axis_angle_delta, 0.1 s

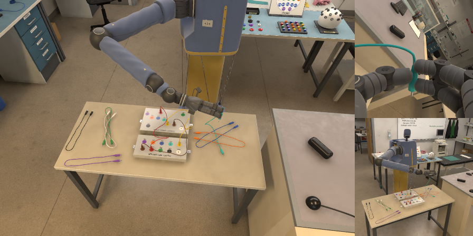R 855 -29 406, 26 94 -21, 62 0 78, 1, tips 0 -13 160, 15 9 161, -15 12 161. Base. Camera 1591 -227 1249, -64 -1 -77, -1 100 0

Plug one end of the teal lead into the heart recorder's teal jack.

position: -0.9 -3.4 -5.5; rotation: -0.02 0.46 0.89 0.4; gripper: 0.0; thumb: 0.0 1.9 -1.3; index: 0.0 -1.6 -1.0; middle: 0.0 -1.7 -1.0
base: 0.0 0.0 0.0
